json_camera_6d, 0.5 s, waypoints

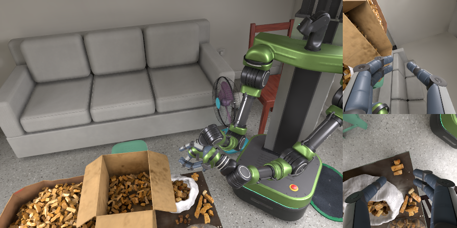R 129 273 1282, 4 80 60, 100 -2 -4, 57, tips 0 -38 145, 12 36 147, -12 36 147. L 47 168 1034, -95 -3 32, -4 -97 -22, 29, tips 0 24 145, 12 -22 146, -12 -22 146. Camera 1078, -5 -80 -60
{"right": {"position": [0.129, 0.273, 1.282], "rotation": [0.021, -0.603, 0.798, 0.999, -0.022, -0.042], "gripper": 0.057, "thumb": [0.000, -0.038, 0.145], "index": [0.012, 0.036, 0.147], "middle": [-0.012, 0.036, 0.147]}, "left": {"position": [0.047, 0.168, 1.034], "rotation": [-0.314, 0.223, -0.923, -0.043, -0.974, -0.221], "gripper": 0.029, "thumb": [0.000, 0.024, 0.145], "index": [0.012, -0.022, 0.146], "middle": [-0.012, -0.022, 0.146]}}

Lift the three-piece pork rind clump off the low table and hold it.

{"right": {"position": [0.129, 0.277, 1.285], "rotation": [0.021, -0.603, 0.798, 0.999, -0.023, -0.043], "gripper": 0.058, "thumb": [0.000, -0.038, 0.145], "index": [0.012, 0.037, 0.147], "middle": [-0.012, 0.037, 0.147]}, "left": {"position": [0.047, 0.172, 1.037], "rotation": [-0.314, 0.223, -0.923, -0.042, -0.974, -0.221], "gripper": 0.029, "thumb": [0.000, 0.024, 0.146], "index": [0.012, -0.023, 0.147], "middle": [-0.012, -0.023, 0.147]}}
